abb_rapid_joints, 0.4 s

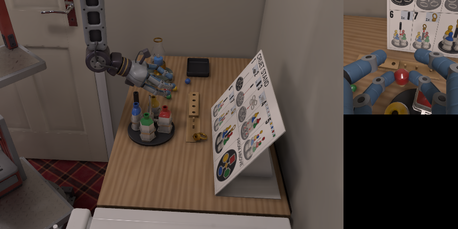R joints -55 56 126 1 -62 92, 506 500 171, 51 69 -51, 79 -61 -3, 36, tips 18 -26 146, 18 26 147, -18 18 150, -18 -16 150. Torso joints 595. Base. Camera 1194 -200 827, -54 56 -62, 72 69 0
MoveAbsJ [-54.9,56.4,126.0,1.4,-61.9,91.9], vmax, fine, tool0;
g_MoveTo 36.3;
Set_thumb [18.4,-26.1,146.4];
Set_index [18.4,26.1,146.5];
Set_middle [-18.4,17.8,150.4];
Set_ring [-18.4,-15.8,149.9];
Set_torso [594.6];
Set_base [0.0,0.0,0.0];

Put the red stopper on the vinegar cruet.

MoveAbsJ [-50.8,67.6,127.5,1.6,-92.0,90.6], vmax, fine, tool0;
g_MoveTo 36.1;
Set_thumb [18.4,-25.5,146.7];
Set_index [18.4,26.0,146.6];
Set_middle [-18.4,0.4,144.7];
Set_ring [-18.4,1.8,143.7];
